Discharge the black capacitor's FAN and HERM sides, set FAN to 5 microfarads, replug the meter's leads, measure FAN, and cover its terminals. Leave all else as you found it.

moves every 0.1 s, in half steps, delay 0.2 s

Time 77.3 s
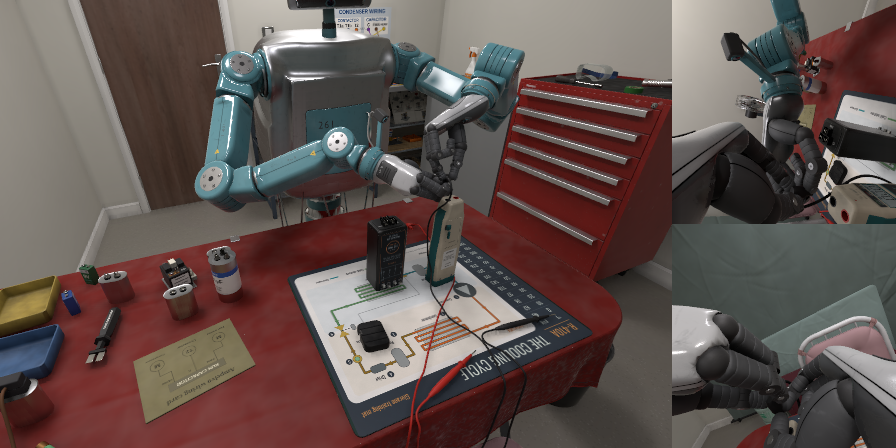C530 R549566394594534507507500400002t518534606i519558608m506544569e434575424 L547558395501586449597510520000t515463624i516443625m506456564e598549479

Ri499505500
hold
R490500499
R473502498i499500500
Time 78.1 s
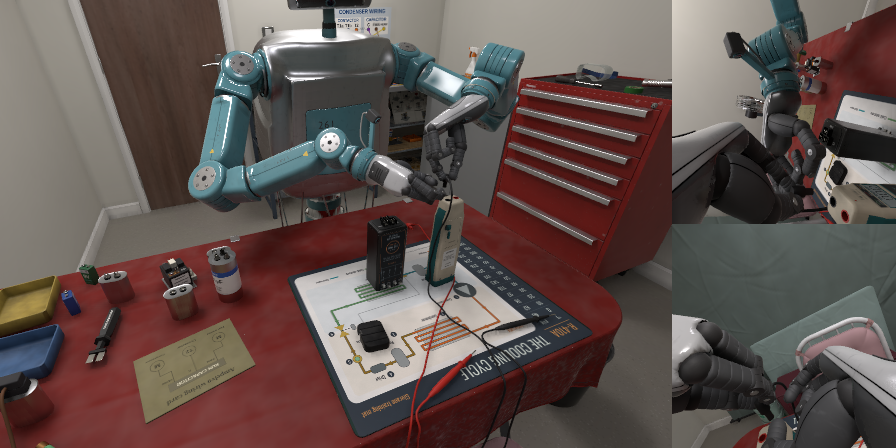C530 R544566394594534507507500400011t518529607i517567608m506544574e429575424 L547558395501586449597510520000t515463624i516443625m507455563e598549479

R475506534482486524500i500499500e470468483
R479504542479484527500e477466480
R482506545479484527500e482470482 L500506500501496496500
R484506547479484527500e491472483 L502514499500488492500
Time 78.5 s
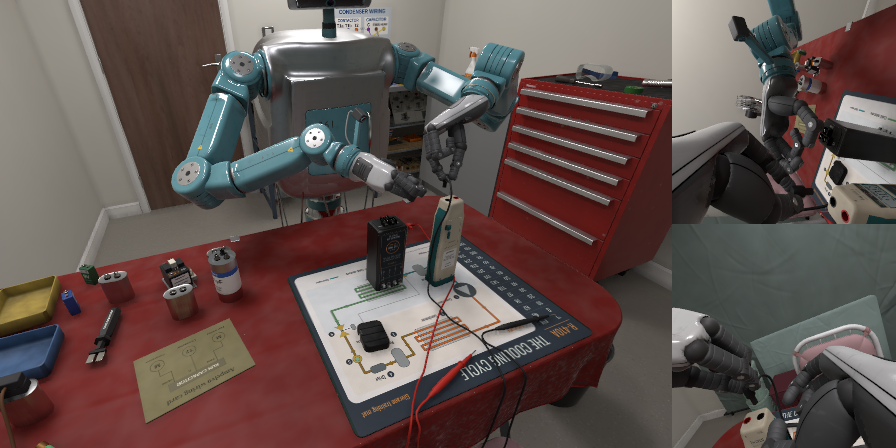C530 R537567399589544509513494401010t518529607i518565608m506544574e422571423 L547558395501586449597510520000t515463624i516443625m507455563e598549479

R486508548479484527500e496474484 L503520497500482487500
R488510547479484527500 L502522499500478485500
R494514546479482527500 L502516499499482489500
R501516546479482527500
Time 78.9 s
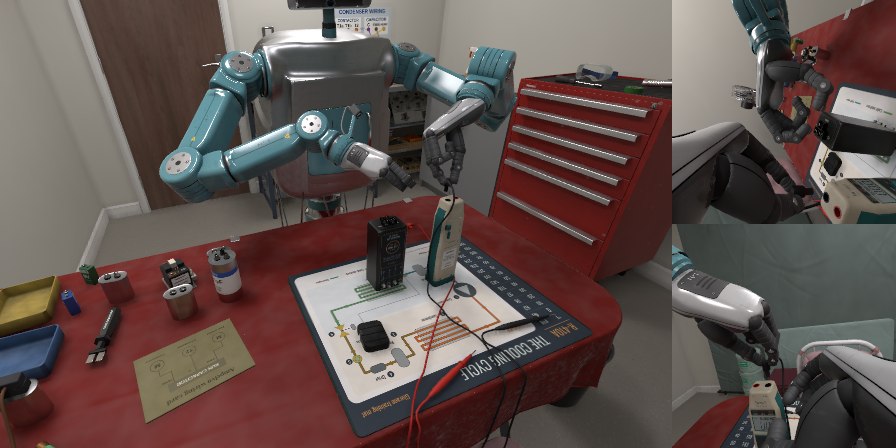C530 R532570410576565510528481406010t518529607i518564608m506544574e419564419 L548562395512585450596504529000t515463624i516443625m507455563e598549479

R506518543482480526500
R506520542482478524500
R510524543482476524500
R514526542482476524500
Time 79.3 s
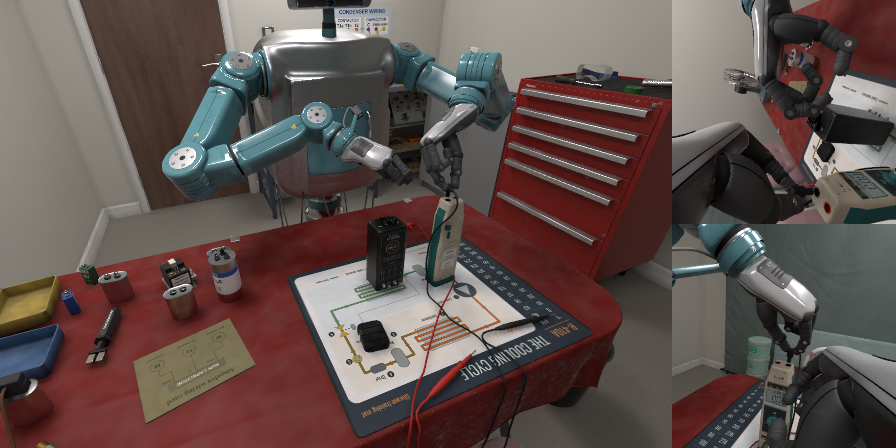C530 R532574420560580509545475414010t518529607i518564608m506544574e424562417 L549563395518585450594501535000t515463624i516443625m507455563e598550480

R517528541482476524500e542486486
R518528539482476524500
R519530539483476522500
R520532537483476522500
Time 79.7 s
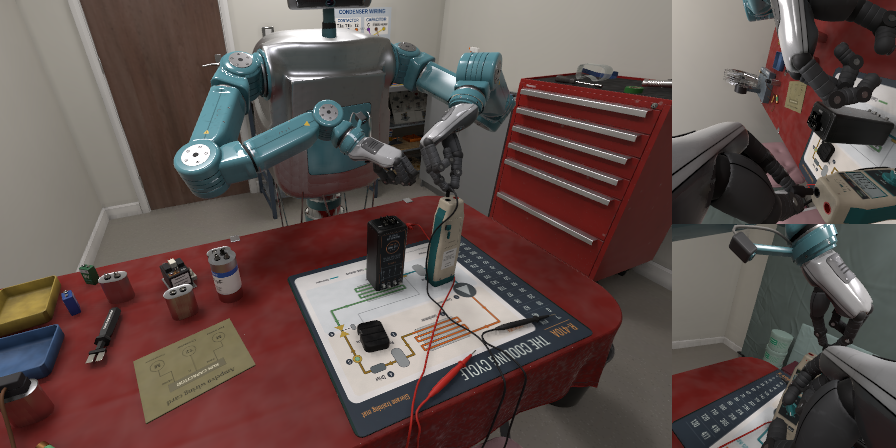C530 R534580428546589507562474426010t518529607i518564608m506544574e431560415 L549563395518585450594501535000t515463624i516443625m507455563e598550480

R519536535481476521500
R518534530482474519500
R515532526483472516500
R514530523484470512500
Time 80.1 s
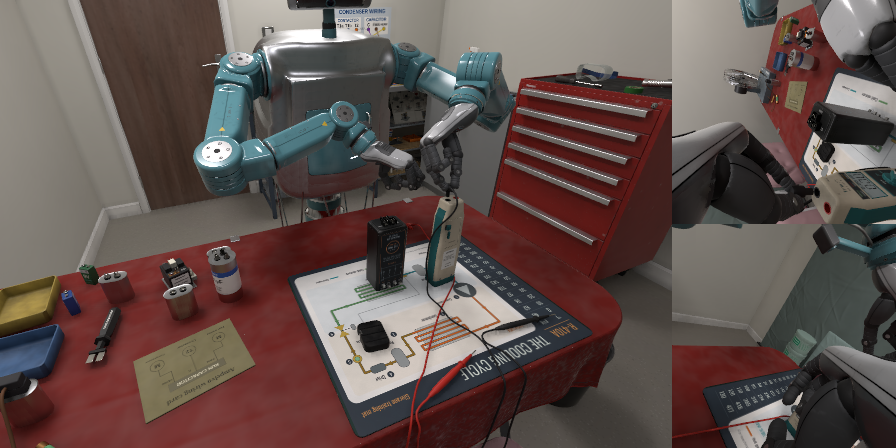C530 R538588436527596500580477444010t518529607i518564608m506544574e443559413 L549563395518585450594501535000t515463624i516443625m507455563e598550479

R513530521484468510500e518486495
R511530518483468509500e516484494
R509530517483468509500
R510532516484468510500
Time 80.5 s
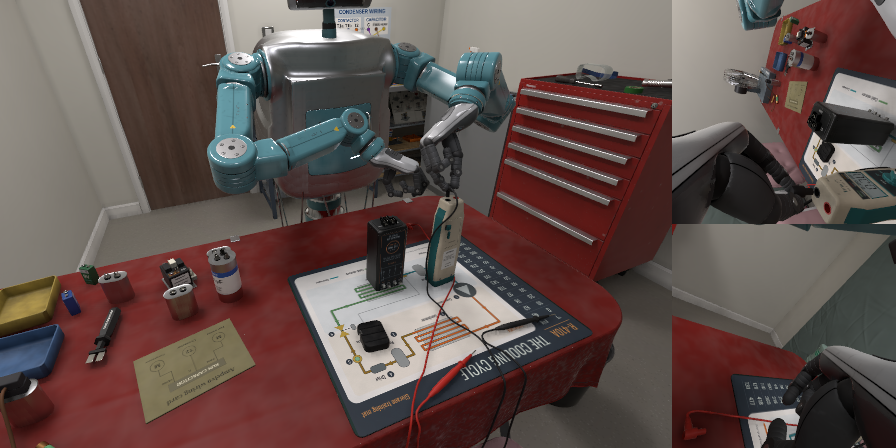C530 R541594440520598494591479463010t518529607i518564608m506544574e446557413 L549563395518585450594501535000t515463624i516443625m507455563e598550479

R511532514485468508500
R511532514483468507500
R511534514483466509500
R511534514484466510500
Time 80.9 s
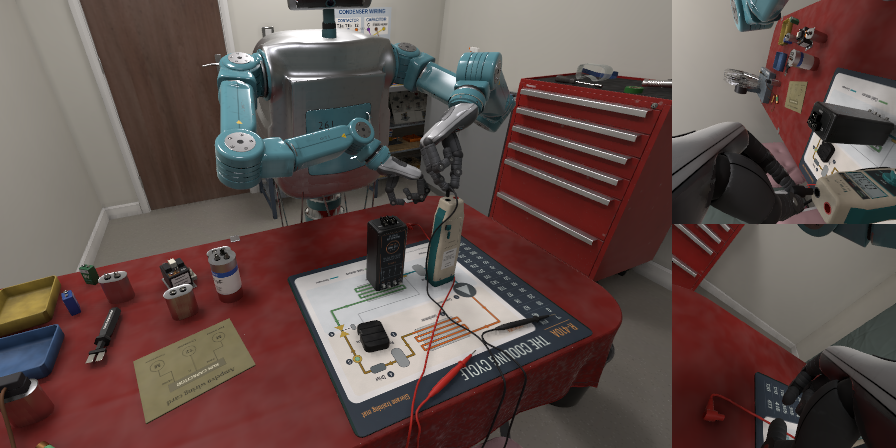C530 R543602443515598485598484492010t518529607i518564608m506544574e451555412 L549563395518585450594501535000t515463624i516443625m507455563e598550479

R511534514484468510500
R509534513483468507500e529482500
R511534514483468507500e531480501
R511534514484468510500e532484504
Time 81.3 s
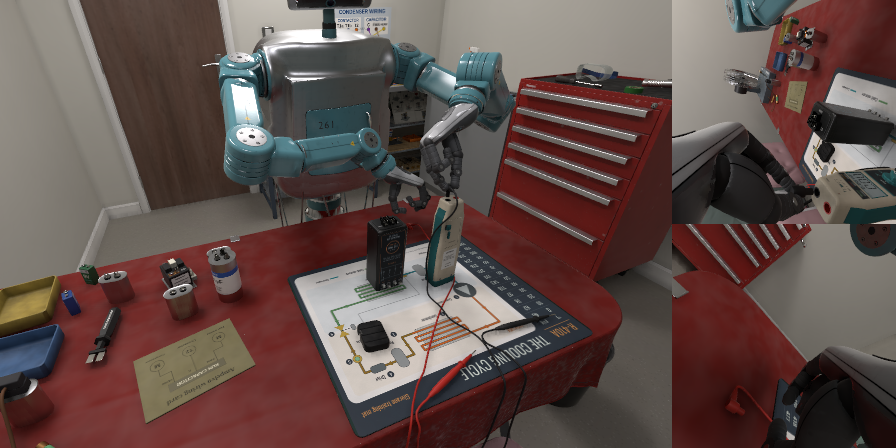C530 R545609446513596476598492518010t518529607i518564608m506544574e457552412 L549563395518585450594501535000t515463624i516443625m507455563e598550479

R507526511489476509500e525488506
R503512505495488503500e511496503
hold
R499500502500500500500
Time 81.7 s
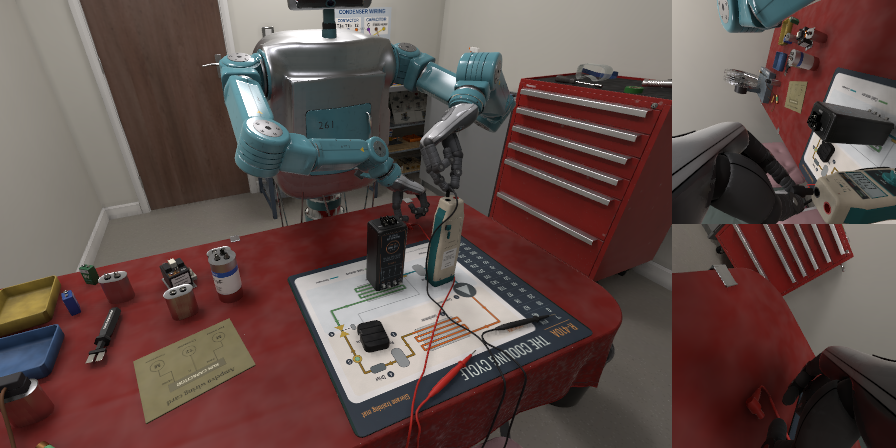C530 R547615448513594469593500538010t518529607i518564608m506544574e462549413 L549563395518585450594501535000t515463624i516443625m507455563e598550480

hold
hold
Lt504487496
hold
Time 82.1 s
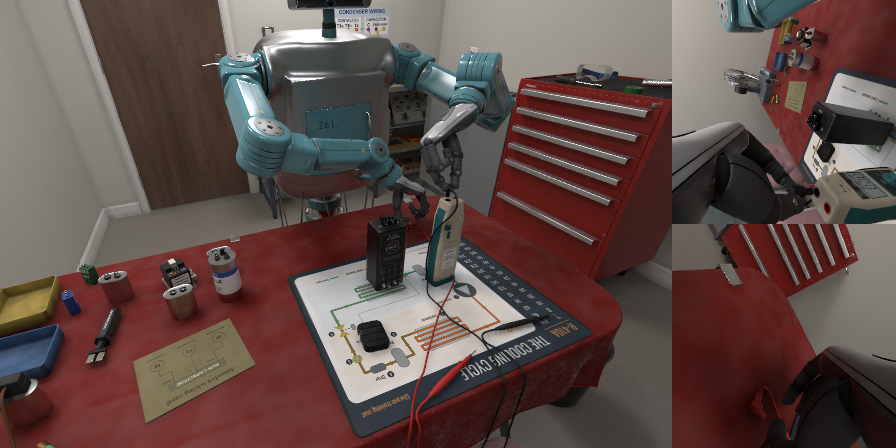C530 R547615448513594468592500538010t518529607i518564608m506544574e462549413 L549563395518585450594501535000t515463624i516443625m507455563e598550479

L502502499503500503500
L505504497504500507500
L502504499
L502506499501500502500
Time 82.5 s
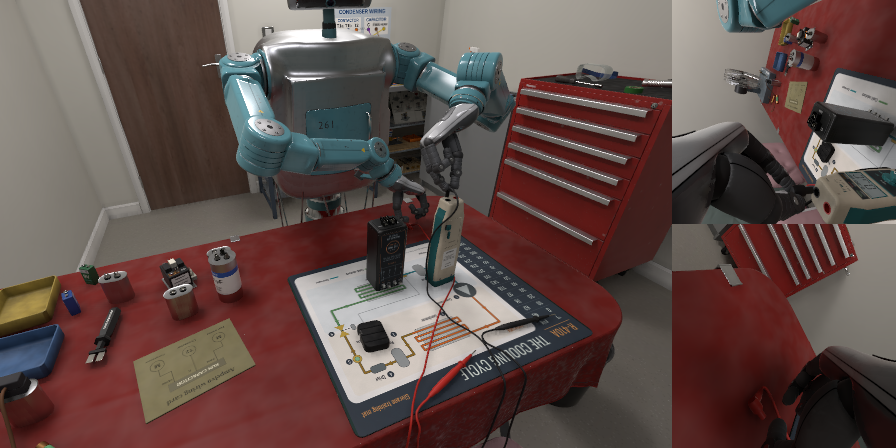C530 R547615448513594468593500538010t518529607i518564608m506544574e462549413 L549563395517586451594502535000t516463624i516443625m507455563e598550480

hold
L500502500
hold
hold
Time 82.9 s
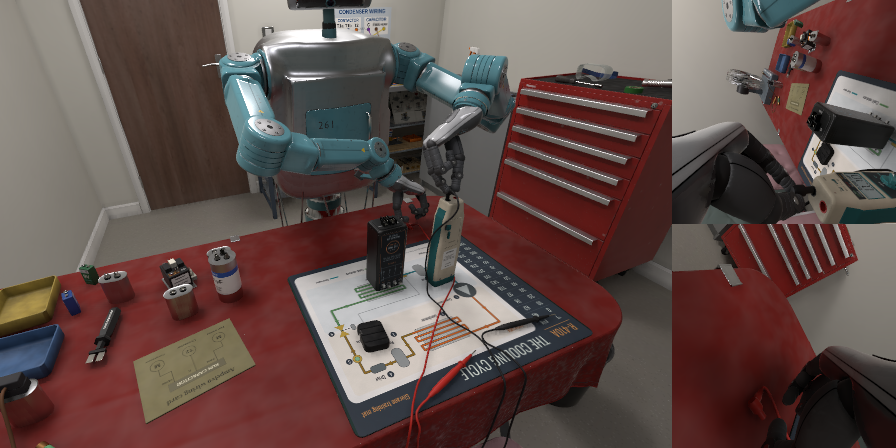C530 R547615448513594469593500538010t518529607i518564608m506544574e462549413 L549564394515586452594503535000t516463624i516443625m507455563e598550480

hold
L502500499
L502502499
L502504501
L499506502t502487496
L500506500
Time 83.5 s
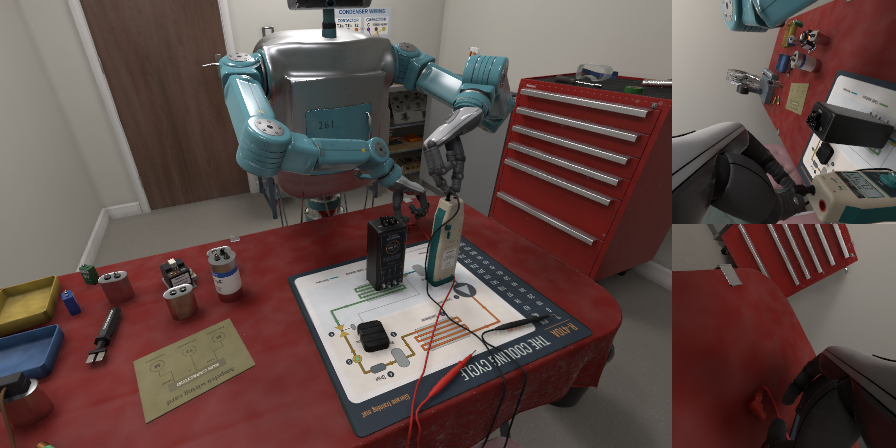C530 R547615448513594469593500538010t518529607i518564608m506544574e462549413 L550565394515586452594503535000t516463624i516443625m507455563e598551480

L500506500
hold
Lt502484494i502514494
Lt503482493i503517493
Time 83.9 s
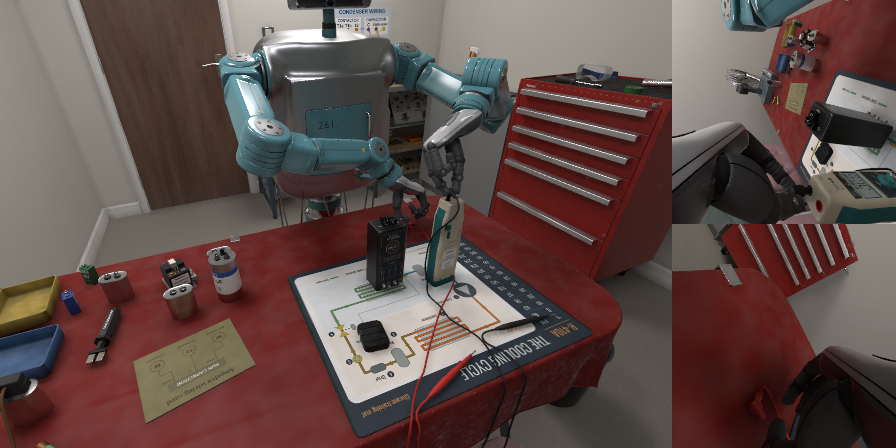C530 R547615448513594468593500538010t518529607i518564608m506544574e462549413 L550565394515586452594503535000t516463625i516443625m507455563e598551480

Lt503477491i504521491
L498506499501496498500t504475489i505523489
L499510498501494498500t504473488i505526488
L501514498500496500500
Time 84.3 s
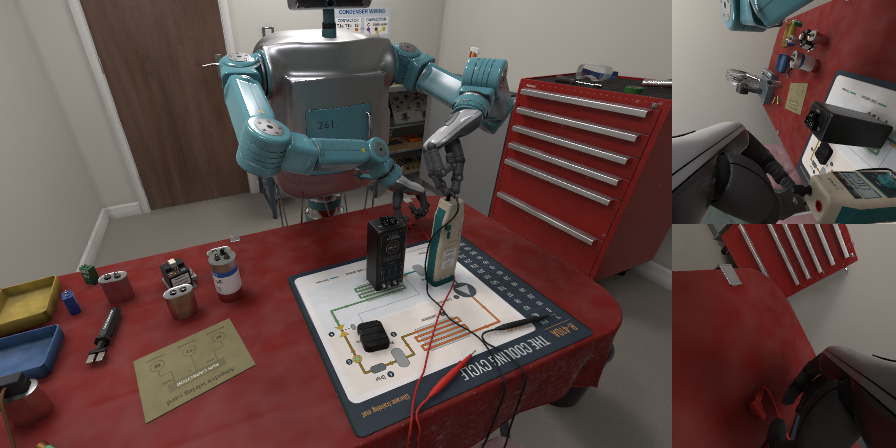C530 R547615448513594468593500538010t518529607i518564608m506544574e462549413 L549566394516586452593503536000t515462624i516443625m507455563e598551480

L502516501499498504500
L504516501498500506500i505526487
L504520499498500506500
L504522499501500504500
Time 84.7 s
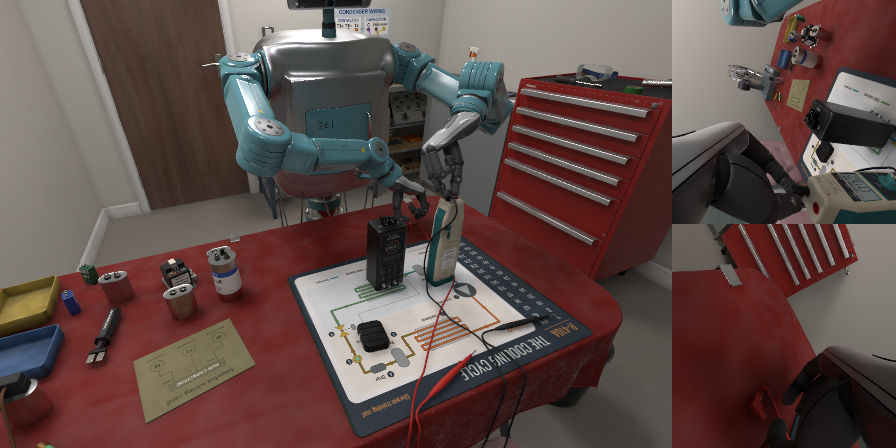C530 R547615448513594468593500538010t518529607i518564608m506544574e462549413 L549567394514586451593506537000t513461624i516443625m507455563e598553481

L504524501501500502500
R501500498 L504528501e505506510
L506530502502500501500t509475489
L506526500
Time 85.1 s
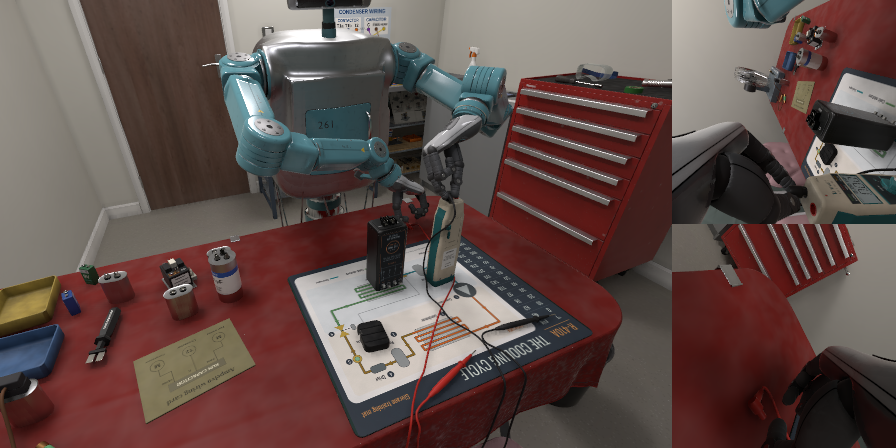C530 R547615448513594468593500538010t518529607i518564608m506544574e462549413 L549567394512585449592509537000t512461623i516443625m507455563e599554482

L504522499
L502514499506500494500t507474488
L500506500508500488500
L500502500508500488500
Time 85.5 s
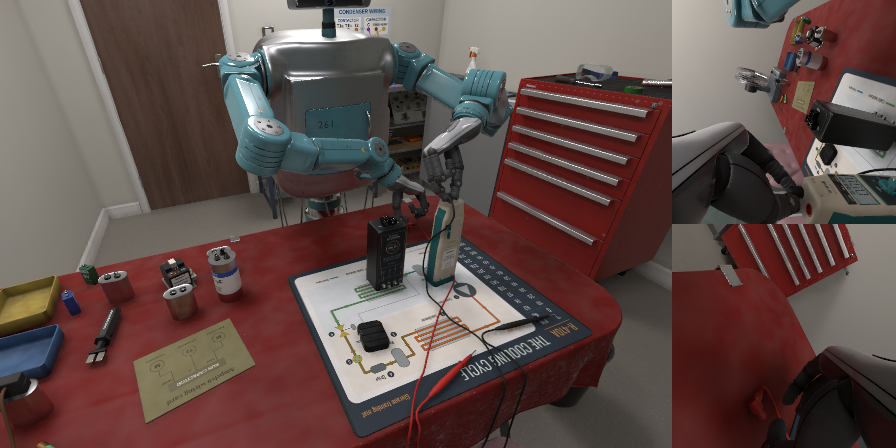C530 R547615448513594468593500538010t518529607i518564608m506544574e462549413 L549568394512585449593508537000t512461624i516443625m507455563e599553483

L500498500505498491500
R500500500 L500498500504498495500
hold
Lt504480492i503519492m500500499
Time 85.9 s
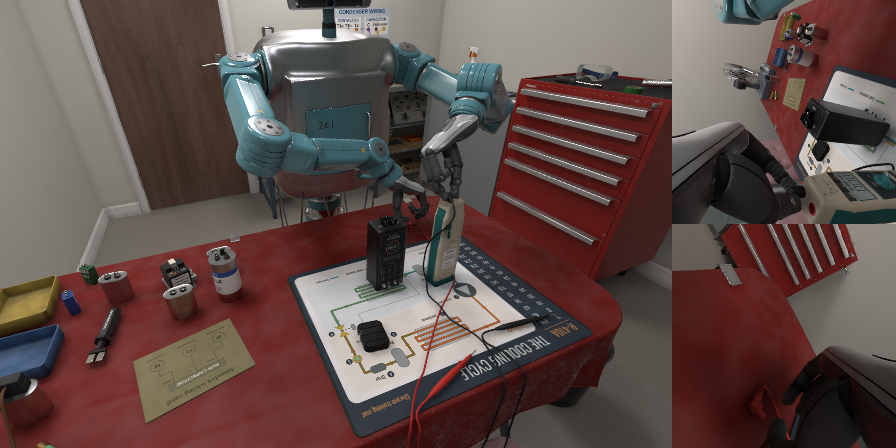C530 R547615448513594468593500538010t518529607i518564608m506544574e462549413 L549568394518586453593501538000t513461624i517443625m507455563e598551480

Lt502488496i501512496
R500504500 Lt502491497i501508497
R502522501 Lt501497499i501503499m500500501
R503536503500502500500 Lt501500500i501500500m500500501
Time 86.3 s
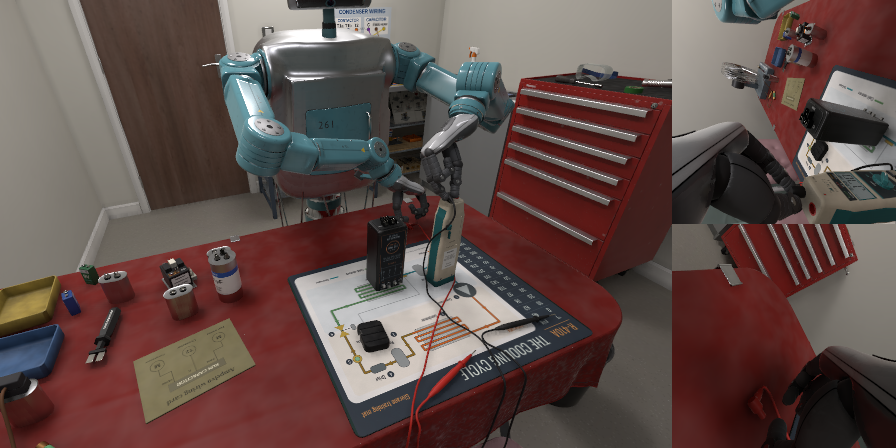C530 R547615448513594469593500538010t518529607i518564608m506544574e462549413 L549568394518586453593501538000t513462624i516443625m507455562e598551480

R503532503 L500498500t500501500i500499500
R502520501 L500496500t500501500i500499500
R501512498 L500486500t500502499i499498499
R500508500 L500472500t501507500i500495500m500501502
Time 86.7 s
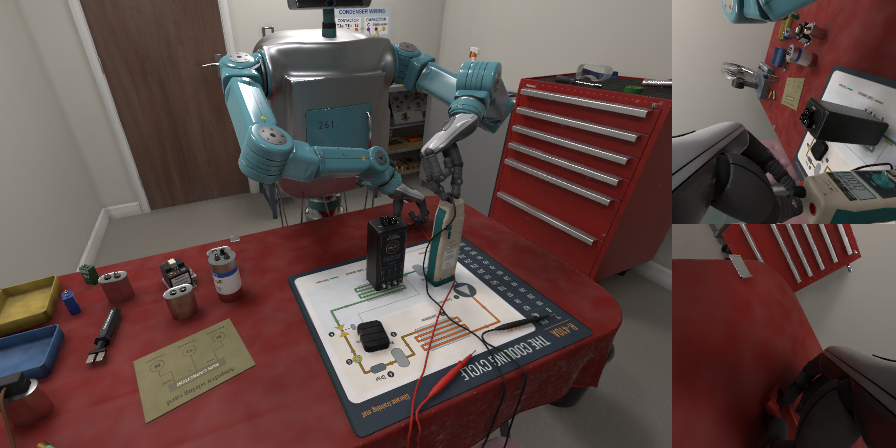C530 R548621449513594468593500537010t518529607i518564608m506544574e462553415 L549567394519586453593501538001t513464624i516441625m507455563e598551480

R500504500 L500466500i499494500m500499504
L500468500t501505500i499496500m500501506
L500480500t501502500i499499500m500501504
Lm500503505
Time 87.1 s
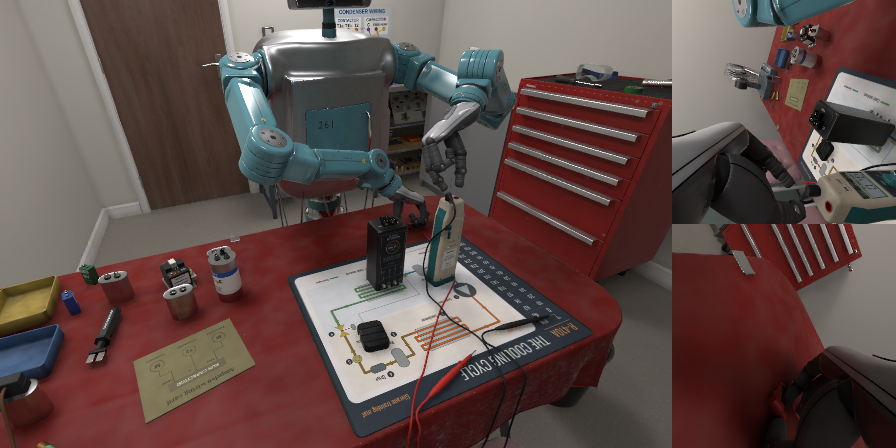C530 R548622448513594468593500537009t518529607i518564608m506544574e462554415 L549561394519586453593501538010t514470624i516435625m507455567e598547478

Lm500501504
Lm500501503
Rt500503500i500498500 Lm500500502
Rt500505500i501495500 Lm500499502
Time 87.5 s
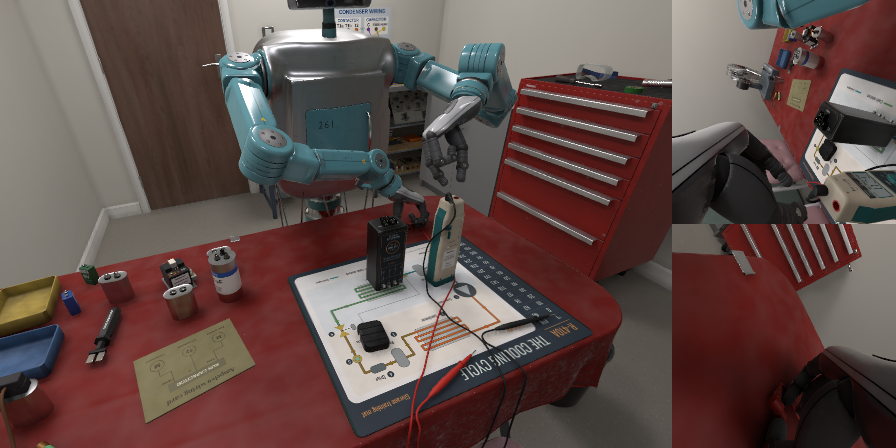C530 R548622448513594468593500537009t518529607i518564607m506544574e462554415 L549560394518586453593501538010t514471624i515435625m507458572e598547478

hold
Ri500495501
Rt500502500i500496501
Ri500496501
Rt500502500i501495500
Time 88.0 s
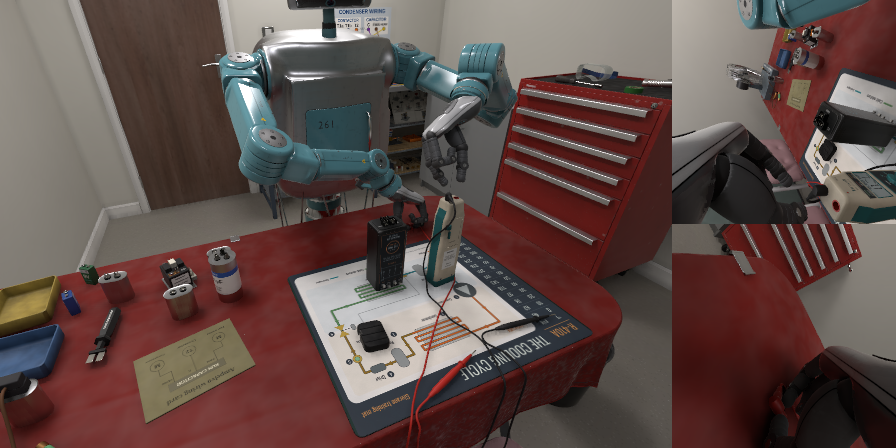C530 R548622448513594469593500537003t518534607i518559607m506544574e462554415 L549560394519586453593501538010t514471624i515435625m507457574e598547478

Rt500503500i501495500
Rt500501500i501495500
R498504499t500501499i500498499
Rt501505497i501495497m500500497
